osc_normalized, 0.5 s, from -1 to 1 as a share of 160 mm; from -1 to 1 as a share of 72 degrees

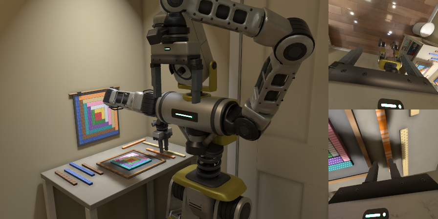R -231 -440 47, -7 -1 -100, -100 -3 7, 30. L 359 184 510, 0 0 -100, 0 -100 0, 110. Base. Camera 851 624 628, -70 -68 -22, -69 72 -3

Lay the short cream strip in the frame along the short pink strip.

[-0.409, 0.050, -0.064, 0.004, -0.049, 0.004, 0.46, 0.000, 0.000, 0.000, 0.000, 0.000, 0.000, -1.00, 0.000, 0.000, 0.000]
